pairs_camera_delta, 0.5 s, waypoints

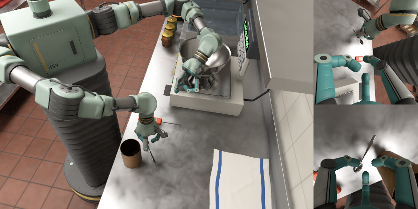R -40 174 984, 1 76 65, -92 26 -29, 31, tips 0 -23 132, 21 12 133, -21 12 133. L 89 -60 951, -57 81 16, -63 -30 -72, 10, tips 0 0 147, 17 -10 108, -17 -10 109. Camera 912, 0 -65 -76

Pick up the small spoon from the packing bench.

R: position x=+0 y=+0 z=+0 rotation rx=-0.2 ry=+0.0 rz=+0.3 grip=+1 thumb thumb_x=+0 thumb_y=+0 thumb_z=+0 index index_x=+0 index_y=+0 index_z=+0 middle middle_x=+0 middle_y=+0 middle_z=+0 | L: position x=+0 y=+0 z=+0 grip=+132 thumb thumb_x=+0 thumb_y=+81 thumb_z=+0 index index_x=+53 index_y=-30 index_z=+39 middle middle_x=-53 middle_y=-30 middle_z=+38
